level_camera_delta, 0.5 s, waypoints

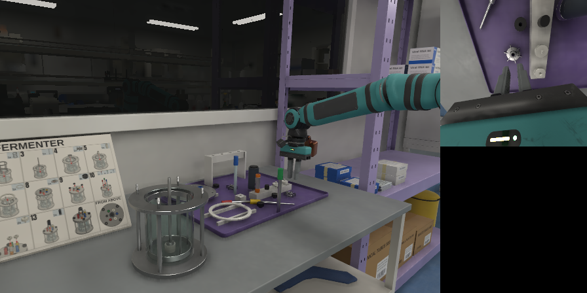R 292 328 1136, -4 100 -4, -74 0 67, 16. Base. Camera 1212, 0 19 98, 100 -2 0

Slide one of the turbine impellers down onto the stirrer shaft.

R511520513501500500500 B500500500
